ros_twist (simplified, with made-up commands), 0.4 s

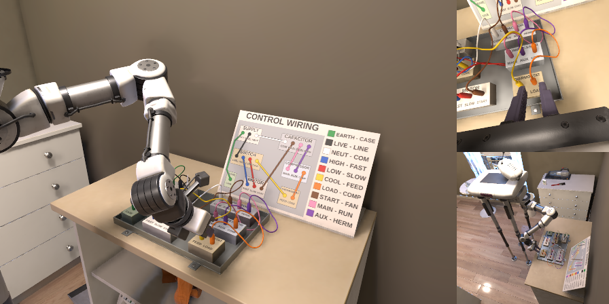R 476 -374 98, 65 0 -76, 0 -100 0, 23. Base. Camera -19 -752 560, 78 49 -39, 53 -85 1

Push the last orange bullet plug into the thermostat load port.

twist: {linear: {x: -0.055, y: -0.001, z: 0.216}, angular: {x: 0.00, y: 0.00, z: 0.00}}
gripper: {position: 0.058}
cmd_vel: {linear: {x: 0.000, y: 0.000}, angular: {z: 0.000}}
